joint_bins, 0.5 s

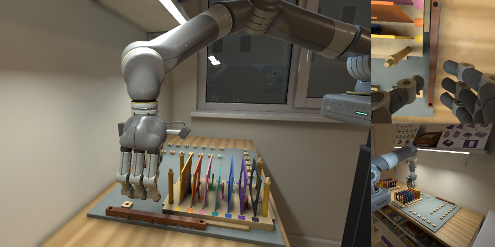R joints 9 65 41 69 -63 72 -60, 728 160 110, 0 0 -100, 24 97 0, 28, tips 0 -27 176, 30 24 178, 0 24 178, -30 24 178. Torso joints 834. Base. Camera 652 612 361, -3 -98 -21, -100 3 1

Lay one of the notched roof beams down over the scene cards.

127 134 125 127 128 122 131 47 128 128 128 128 128 128 128 128 128 128 128 128 128 128 128 128
